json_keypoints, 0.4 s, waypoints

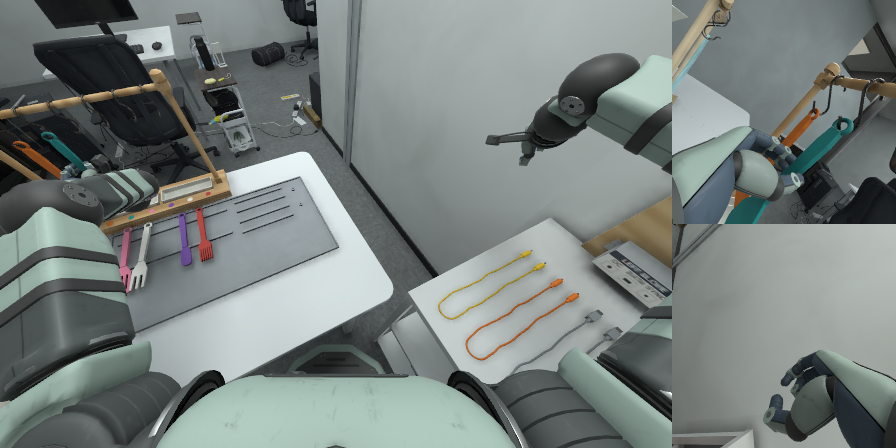R 562 -446 272, 2 -32 -95, 87 -46 17, 7, tips 15 25 90, 15 53 92, 6 36 62, -8 34 56. L 586 676 218, 84 54 3, 54 -84 3, 11, tips 13 -27 105, 19 -50 105, 5 -51 105, -8 -36 47. Base. Head 0 55. Camera 127 1 618, 57 0 -82, 0 -100 0
{"right": {"points": [559.5, -407.4, 385.5, 550.5, -439.4, 269.4, 574.0, -451.7, 274.1], "thumb": [14.8, 25.2, 90.4], "index": [15.0, 53.1, 91.5], "middle": [5.7, 36.4, 61.7], "ring": [-8.2, 33.8, 55.5]}, "left": {"points": [485.2, 611.2, 215.1, 594.7, 662.7, 218.7, 578.1, 688.8, 217.8], "thumb": [13.0, -26.5, 104.5], "index": [19.5, -49.6, 105.2], "middle": [5.5, -50.7, 105.2], "ring": [-8.4, -35.9, 47.2]}, "base": [0.0, 0.0, 0.000], "head": [0.002, 0.960]}

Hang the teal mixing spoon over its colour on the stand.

{"right": {"points": [559.4, -407.6, 385.4, 550.4, -439.5, 269.3, 574.0, -451.8, 274.0], "thumb": [14.9, 25.0, 90.5], "index": [14.7, 53.6, 91.5], "middle": [5.7, 37.1, 61.0], "ring": [-8.2, 33.8, 55.4]}, "left": {"points": [494.3, 614.6, 201.2, 600.2, 670.3, 214.9, 589.5, 687.2, 214.1], "thumb": [14.9, -39.4, 100.9], "index": [18.2, -41.5, 102.3], "middle": [5.2, -45.9, 103.3], "ring": [-8.3, -35.2, 48.0]}, "base": [0.0, 0.1, 0.000]}
